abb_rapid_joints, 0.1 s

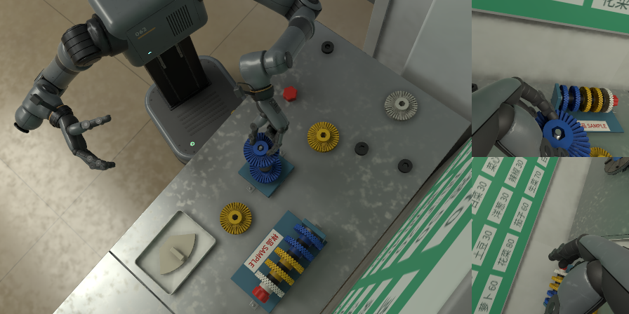R joints -26 33 60 143 -88 60 -88, 380 -306 390, 64 77 6, 74 -59 -34, 96, tips 17 -13 122, 29 106 124, 6 107 125, -18 107 121. L joints 42 42 -20 116 -140 82 -88, 578 33 241, 26 -65 -72, -89 -45 8, 24, tips 17 -17 124, 26 -70 125, 6 -45 63, -14 -42 57. Torso joints 580. Base. Camera 978 -137 1534, -31 7 -95, 55 82 -12
T_ROB_R: MoveAbsJ [-25.6,32.9,60.2,143.0,-88.1,60.2,-88.3], vmax, fine, tool0;
T_ROB_R: g_MoveTo 96.0;
T_ROB_R: Set_thumb [16.8,-12.7,121.9];
T_ROB_R: Set_index [29.1,105.9,123.5];
T_ROB_R: Set_middle [5.6,107.0,124.6];
T_ROB_R: Set_ring [-18.0,106.8,121.1];
T_ROB_L: MoveAbsJ [41.6,42.2,-20.0,115.8,-140.0,82.2,-88.0], vmax, fine, tool0;
T_ROB_L: g_MoveTo 24.2;
T_ROB_L: Set_thumb [17.5,-16.9,123.8];
T_ROB_L: Set_index [25.6,-69.9,124.9];
T_ROB_L: Set_middle [5.6,-45.2,63.4];
T_ROB_L: Set_ring [-13.5,-42.4,56.7];
Set_torso [580.0];
Set_base [0.0,0.0,0.0];

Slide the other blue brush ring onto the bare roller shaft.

T_ROB_R: MoveAbsJ [-25.5,33.0,60.2,143.0,-88.2,60.2,-88.3], vmax, fine, tool0;
T_ROB_L: MoveAbsJ [37.1,41.8,-21.4,116.3,-143.1,78.4,-88.3], vmax, fine, tool0;
T_ROB_L: g_MoveTo 9.0;
T_ROB_L: Set_thumb [18.4,-24.0,123.1];
T_ROB_L: Set_index [24.6,-63.8,122.9];
T_ROB_L: Set_middle [5.6,-45.2,63.3];
T_ROB_L: Set_ring [-13.4,-42.1,57.0];
